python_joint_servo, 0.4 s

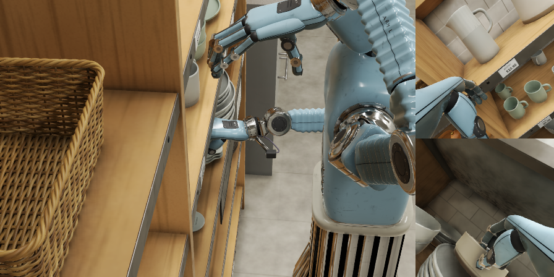R joints -23 23 -6 119 46 -13 -27, 423 -193 133, 51 14 -85, 82 22 52, 1, tips 17 77 126, 24 97 128, 7 92 128, -11 96 123, -27 98 106. L joints 38 129 40 118 130 -93 56, 230 183 675, 0 0 -100, -100 0 0, 108, tips 16 -23 126, 25 -155 127, 7 -155 127, -11 -156 122, -28 -156 103. Torso joints 537. Camera 171 1166 1325, 12 -76 -63, -99 -13 -3
right.servo_j([-0.407, 0.402, -0.110, 2.071, 0.809, -0.224, -0.475])
right.gripper.move(0.001)
right.move_thumb(0.017, 0.077, 0.126)
right.move_index(0.024, 0.097, 0.128)
right.move_middle(0.007, 0.092, 0.128)
right.move_ring(-0.011, 0.096, 0.123)
right.move_little(-0.027, 0.098, 0.106)
left.servo_j([0.656, 2.259, 0.704, 2.066, 2.275, -1.631, 0.980])
left.gripper.move(0.108)
left.move_thumb(0.016, -0.023, 0.126)
left.move_index(0.025, -0.155, 0.127)
left.move_middle(0.007, -0.155, 0.127)
left.move_ring(-0.011, -0.156, 0.122)
left.move_little(-0.028, -0.156, 0.103)
torso.move(0.537)

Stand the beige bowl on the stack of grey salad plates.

right.servo_j([-0.408, 0.415, -0.129, 2.056, 0.817, -0.178, -0.483])
right.gripper.move(0.000)
right.move_thumb(0.017, 0.091, 0.120)
right.move_index(0.023, 0.086, 0.124)
right.move_middle(0.006, 0.085, 0.124)
right.move_ring(-0.011, 0.093, 0.121)
left.servo_j([0.657, 2.258, 0.704, 2.067, 2.275, -1.631, 0.981])
